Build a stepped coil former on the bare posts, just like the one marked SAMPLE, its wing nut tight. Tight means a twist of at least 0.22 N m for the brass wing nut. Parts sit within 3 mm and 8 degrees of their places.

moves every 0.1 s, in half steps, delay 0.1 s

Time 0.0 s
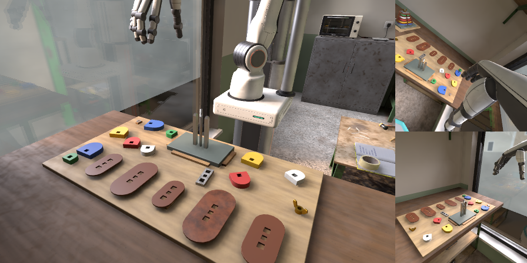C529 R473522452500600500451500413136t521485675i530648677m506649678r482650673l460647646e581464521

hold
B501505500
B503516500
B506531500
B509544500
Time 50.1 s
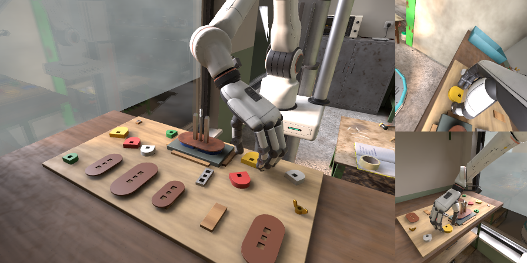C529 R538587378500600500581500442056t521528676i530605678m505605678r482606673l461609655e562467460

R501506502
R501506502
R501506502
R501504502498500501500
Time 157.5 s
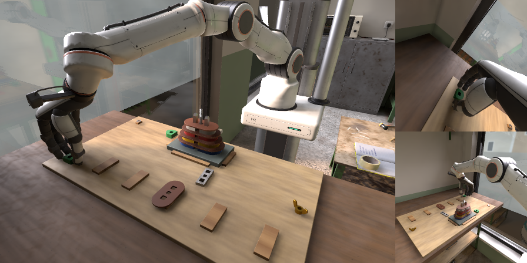C529 R417588375500600500412500548043t521535677i529598678m506599678r482600673l461603655e524511433

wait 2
R501498502t500505500i500496500m500495500r500495500l500495500
Rt500511500i500491500m500490500r500489500l500489500
Rt500507499i500493500m500493500r500493500l500493500
Rt500506499i500499500m500499500r500495500l500495500
Rt501510497i500497499m500500499r500498500l500498500
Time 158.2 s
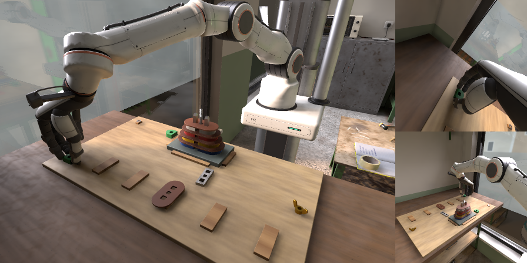C529 R417588375500600500412500548029t521541677i529592678m506591678r482591673l461594655e524511433

Rt502516496i500493498m500498499
R503494501i500491498
R503488501t501514497i500490498m500496499r500499500l500499500
R508472503500502500500i499489497r500498500l500498500
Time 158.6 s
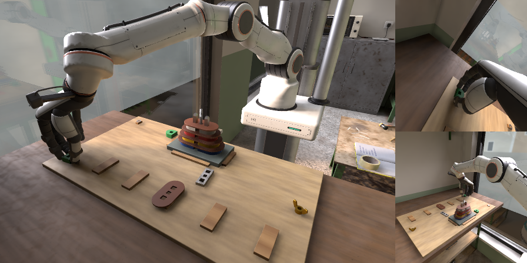C529 R417588375500600500412500548026t521545676i530593678m505592678r482589673l461592655e524510433

R517448504500508500500m501495498
R537426507500518500500t502514496i499488497r500498500l500498500
R566412510500532500500
R591408513500544500500
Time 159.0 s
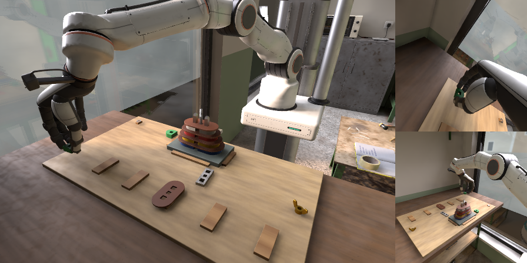C529 R420578376500600500416500554025t521545676i530592678m506591677r482587673l461590655e527506433

R608406517502554499500
R615416519503558497500
R615432519502556495500
R615452519502556495500
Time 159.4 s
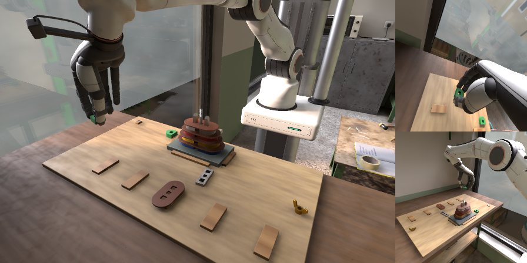C529 R445557380498600499447500584025t521545676i530592678m506591677r482586673l461589655e538495433

R618476520502558495500
R618496520504558494500
R614500522504558494500
R616502521502558495500
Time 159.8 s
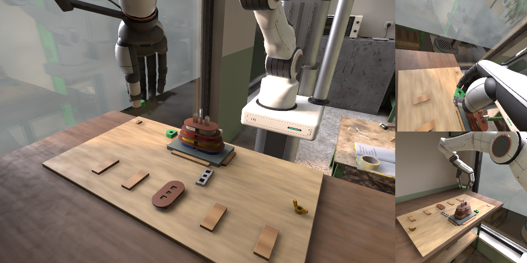C529 R466552383498600498481501598025t521545676i530592678m506591677r482586673l461589655e543490434

R614502522502556495500
R617502523502556495500
R609502521502554495500
R594504521502548495500
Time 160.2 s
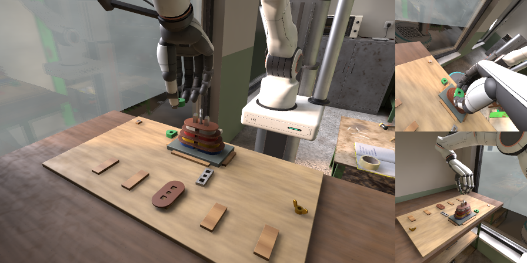C529 R491552387497600499524502597025t521545676i530592678m506591677r482586673l461589655e550482438

R571504517502536495500
R545506510502522495500
R522512506
R506516504500504496500
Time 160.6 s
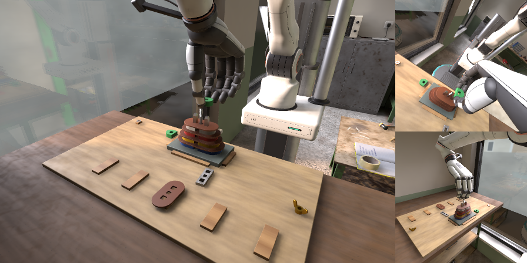C529 R506552390498600500550501587025t521545676i530592678m506591677r482586673l461589655e554477443

R501508504
hold
hold
hold
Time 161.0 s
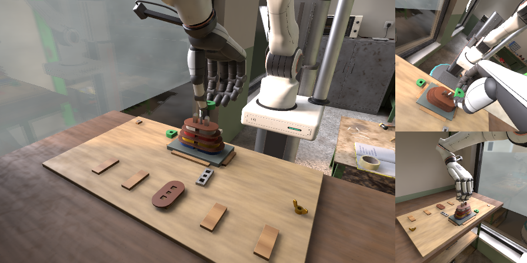C529 R507554390500600500551500586025t521545676i530592678m506591677r482586673l461589655e553478443

hold
hold
R501498504t503514496m500496499
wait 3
R498506501502502499500
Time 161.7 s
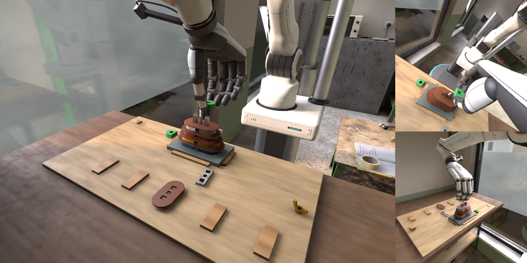C529 R507554390500600500551500586025t522545676i530592678m506591677r482586673l461589655e554477443

R497512499502506499500
R497516499502506499500
R498514501502506499500
R498516501500504500500
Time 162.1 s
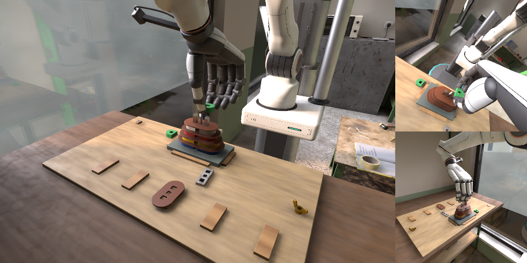C529 R507557390500600502554498584025t522545676i530592678m506591677r482586673l461589655e552479441

R500518500
R501518502
R501518502
R501518502
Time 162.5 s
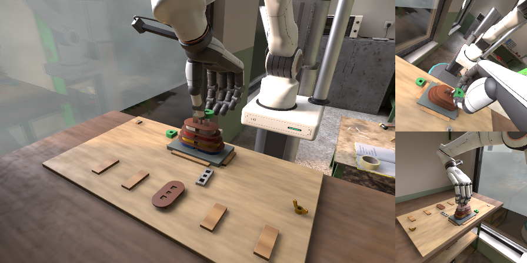C529 R507561390500600502556498583025t522545676i530592678m506591677r482586673l461589655e551480440

R501518502
R501516504
R501512502
R501508502
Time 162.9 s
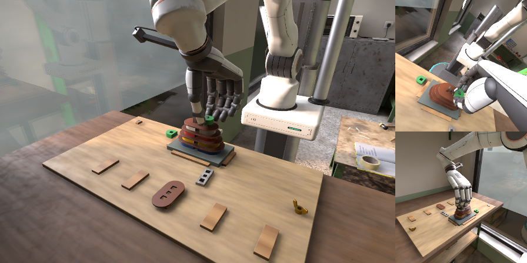C529 R507566390500600502555498583025t522545676i530592678m506591677r482586673l461589655e551481440

R501508502
hold
hold
Rt501511497i500491497m500497499
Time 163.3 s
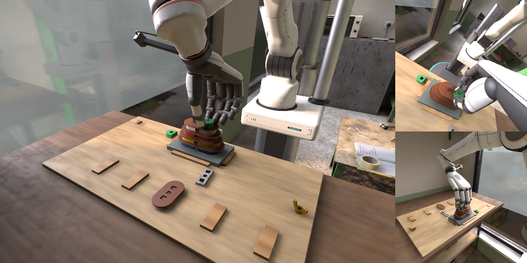C529 R507567390500600502555498583026t522544676i530592678m506590677r482586673l461589655e551481440

Rt500504499i500497499m500499500
Rt500499500i500501500m500501500r500501500l500501500
Rt500499500i500501500m500502500r500502500l500502500
Rt500498500i500502500m500502500r500503500l500503500
Rt500498500i500502500m500503500r500503500l500503500
Rt500493500i500506500m500506500r500507500l500507500
Rt500493500r500510500l500510500
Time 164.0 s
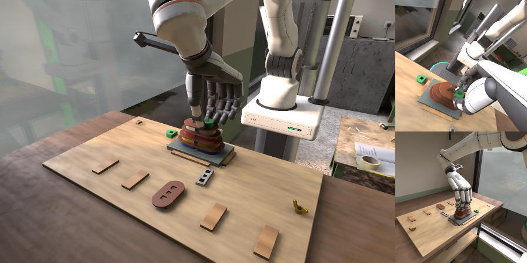C529 R507567390500600502555498583032t522541676i530595678m506594678r482590673l461593655e551481440

Ri500502500
hold
Rt500499500
hold
R501494502
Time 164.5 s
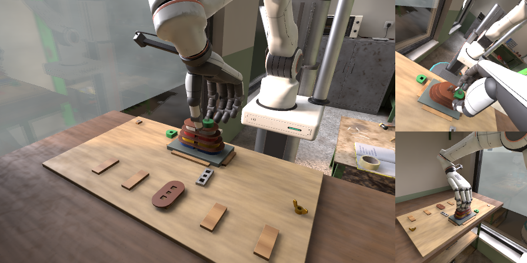C529 R507567390500600502555498583042t521535676i530598678m506598678r482599673l461602655e551481440

R499478503
R500458504500496500500
R496442506500484500500
R493436509500470500500
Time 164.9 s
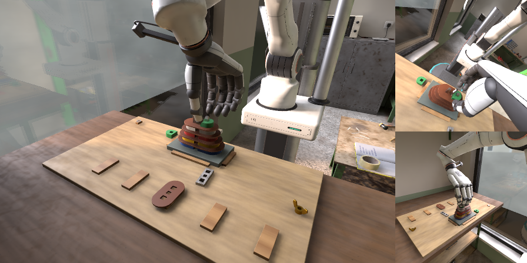C529 R506561390500600502553498585042t521535676i530598678m506598678r482599673l461602655e551480441

R488452513500454500500
R484472515501442502500
R483490517501438502500
R483498517501436502500
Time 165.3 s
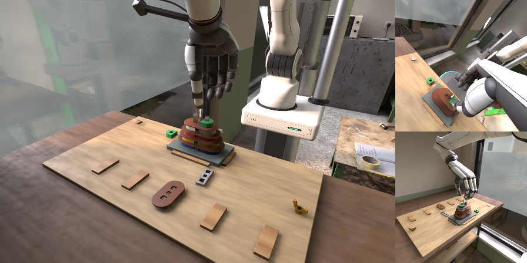C529 R503552392500600501519499598042t521535676i530598678m506598678r482599673l461602655e556476444

R481498518501436502500
R483498517500436500500
R483498517500434500500
R483498517501436502500
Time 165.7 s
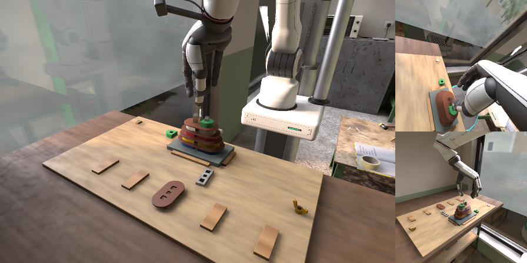C529 R499552396500600501470500595042t521535676i530598678m506598678r482599673l461602655e564469452

R481498518501436502500
R483498517499436503500
R483498517499436503500
R484498519498436501500
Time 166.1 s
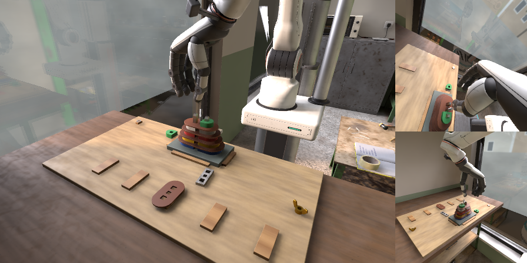C529 R495552399500600501428499569042t521535676i530598678m506598678r482599673l461602655e572463464

R481498518498438501500
R481496518498436501500
R483498517498436501500
R484498519497436503500
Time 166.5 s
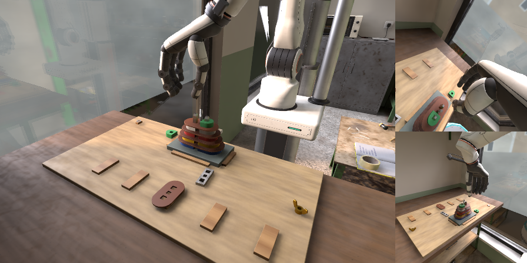C529 R490552403501600501402501521042t521535676i530598678m506598678r482599673l461602655e581460481

R481498518497436503500
R483498517498438501500
R483502517498444501500
R484506515496450501500
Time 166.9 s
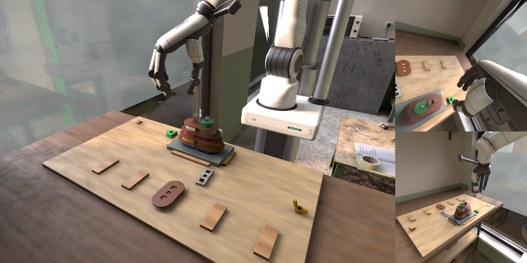C529 R487553407501600501403501475042t521535676i530598678m506598678r482599673l461602655e587460489

R485512512496456501500
R487524511498462501500
R489534511498466501500
R489538511498468501500
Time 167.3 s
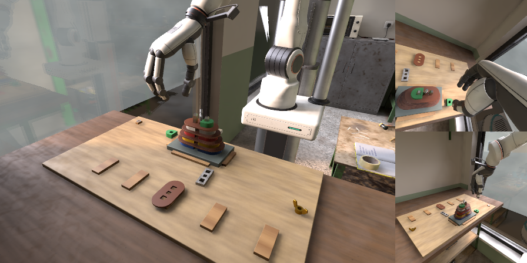C529 R484558409501600501416501446042t521535676i530598678m506598678r482599673l461602655e587460488

R489540511498468501500
R489546511498468501500
R489548511498470501500
R491550510498470501500
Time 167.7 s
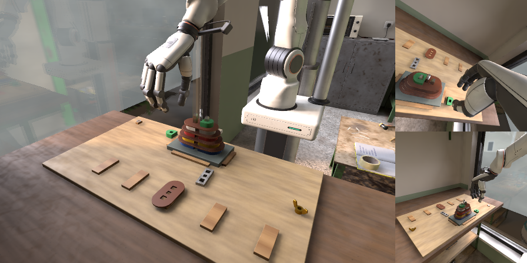C529 R482567411500600501431501427042t521535676i530598678m506598678r482599673l461602655e582460485

R490560508498470501500
R490568508497474499500
R494558507497484499500
R498534505498494501500
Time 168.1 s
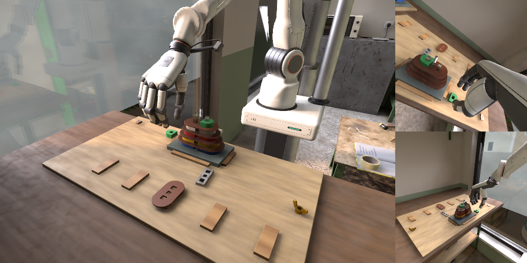C529 R480580412500600500447500415042t521535676i530598678m506598678r482599673l461602655e571461480

R501512502
R503502501500500500500
hold
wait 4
R499498498
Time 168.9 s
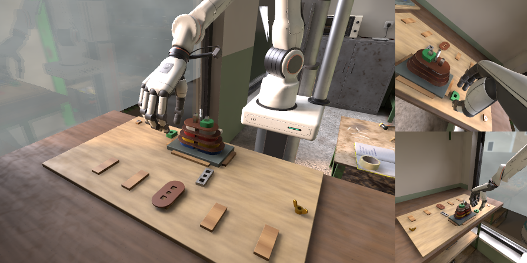C529 R480582412500600500447500415042t521535676i530598678m506598678r482599673l461602655e570461480

hold
R500500500
hold
hold
R503500501
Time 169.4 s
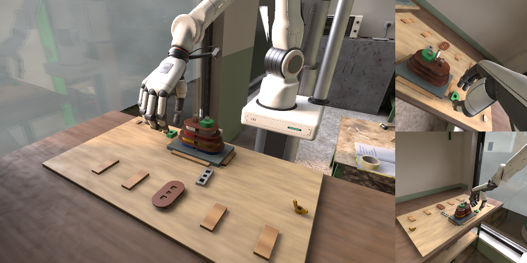C529 R480582412500600500447500415042t521535676i530598678m506598678r482599673l461602655e570461480

R503504503
R503508503
R503510503
R503510503
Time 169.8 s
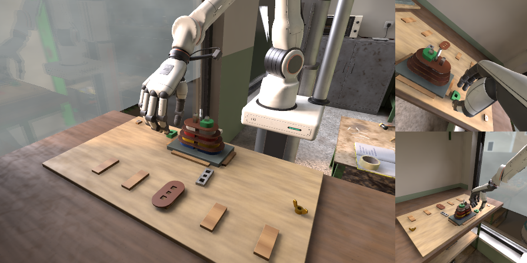C529 R480584412500600500447500415042t521535676i530598678m506598678r482599673l461602655e570461480

R503510503
R503510501
R501510502
R500510500
